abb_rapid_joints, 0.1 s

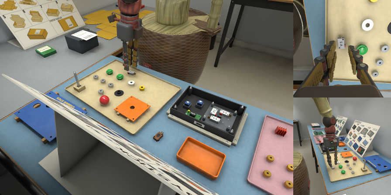R joints -15 -6 41 123 -14 22 -77, 361 65 54, 3 -9 -100, 96 27 1, 28. Torso joints 247. Camera 764 599 457, -51 -55 -66, -72 69 -1
MoveAbsJ [-15.3,-5.7,41.0,123.1,-14.4,21.8,-77.0], vmax, fine, tool0;
g_MoveTo 27.6;
Set_torso [247.4];

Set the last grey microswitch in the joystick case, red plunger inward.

MoveAbsJ [-15.4,-5.1,42.5,122.5,-17.1,20.2,-75.4], vmax, fine, tool0;
